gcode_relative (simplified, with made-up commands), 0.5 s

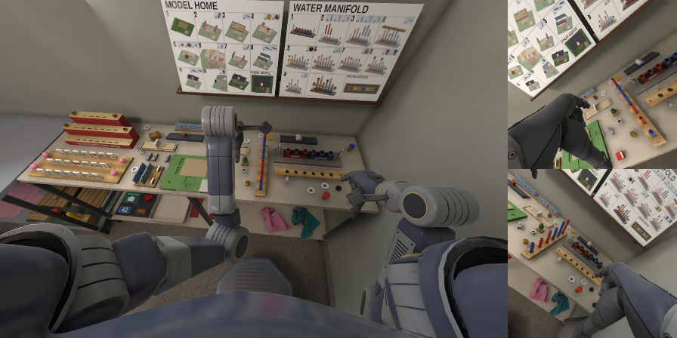R 330 -274 310, 0 0 -100, 100 0 0, 72, tips 15 -12 123, 15 106 124, 6 43 75, -10 40 70, -21 39 62. L 505 69 321, 0 0 -100, -100 0 0, 72, tips 15 12 123, 15 -106 124, 6 -43 74, -10 -40 66, -21 -39 59. Base. Camera 104 1 778, 56 2 -83, 3 -100 0

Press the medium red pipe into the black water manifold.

T1 G91 G1 X-1.0 Y1.6 Z0.6 A0.0 B0.0 C0.0 S71.5
T1 M100 (ring) 0.0 -0.1 -2.5
T1 M100 (little) -0.3 0.9 -1.4
T2 G91 G1 X-1.0 Y1.7 Z0.3 A0.0 B0.0 C0.0 S71.5
M100 (base) 47.0 -50.3 -1.2
